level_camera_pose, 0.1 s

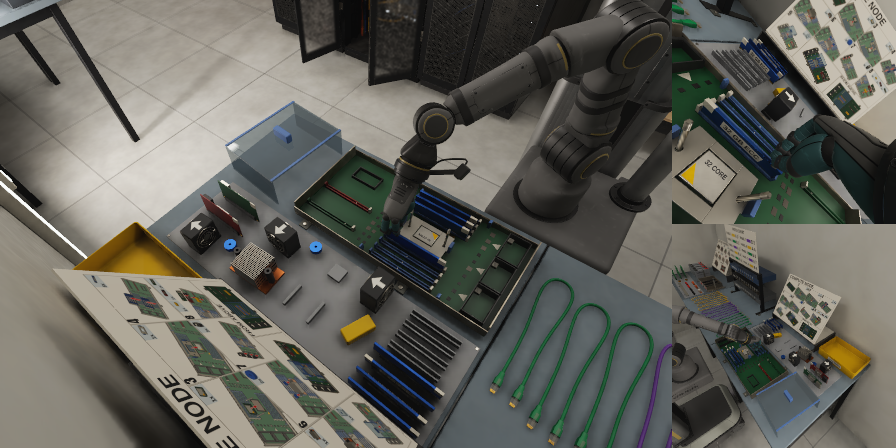R 87 631 430, 0 100 0, -63 0 -77, 0, tips 12 36 104, 18 43 105, 4 42 104. Base. Camera 684, -4 81 58, 100 5 0
R522658357500600500437500423000t500500500i500500500m500500500 B500500500

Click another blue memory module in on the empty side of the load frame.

R522655357500600500437500423000t501508496i499495498m500499499
